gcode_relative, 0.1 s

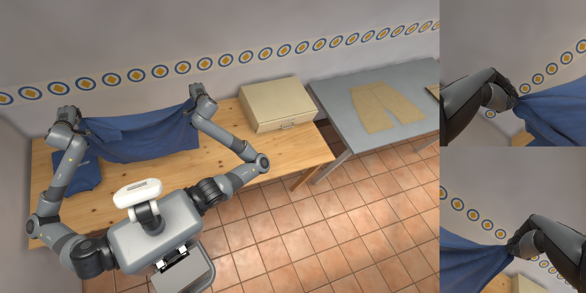R 510 -410 1477, 40 -11 -91, 87 -26 42, 0, tips 14 43 123, 23 45 123, 6 53 124, -13 47 121. L 649 79 1475, 41 -12 -90, -87 26 -43, 0, tips 17 -43 124, 24 -58 123, 6 -52 126, -13 -49 120. Base. Camera -167 -30 2379, 37 -33 -87, -55 -83 8

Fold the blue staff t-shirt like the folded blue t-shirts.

T1 G91 G1 X-0.4 Y-2.0 Z1.6
T2 G91 G1 X-0.2 Y-0.7 Z-1.6
